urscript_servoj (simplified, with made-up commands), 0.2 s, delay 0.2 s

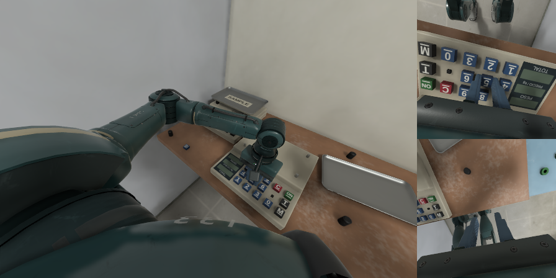R joints 94 71 -75 134 -76 102 76, 312 -261 214, 1 0 -100, -20 -98 0, 34. L joints 77 26 -89 107 79 -88 70, 391 52 59, -2 -1 -100, 18 98 -2, 22. Torso joints 384. Base. Camera 97 45 496, 60 39 -70, 55 -84 0
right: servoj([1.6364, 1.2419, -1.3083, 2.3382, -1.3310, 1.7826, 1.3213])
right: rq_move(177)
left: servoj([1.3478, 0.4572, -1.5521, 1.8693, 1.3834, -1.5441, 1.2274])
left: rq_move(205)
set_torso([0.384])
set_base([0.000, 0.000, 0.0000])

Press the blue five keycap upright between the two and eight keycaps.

right: servoj([1.6353, 1.2367, -1.3099, 2.3290, -1.3322, 1.7842, 1.3173])
left: servoj([1.3232, 0.4536, -1.5681, 1.8479, 1.3571, -1.5220, 1.2145])
left: rq_move(233)
set_torso([0.383])
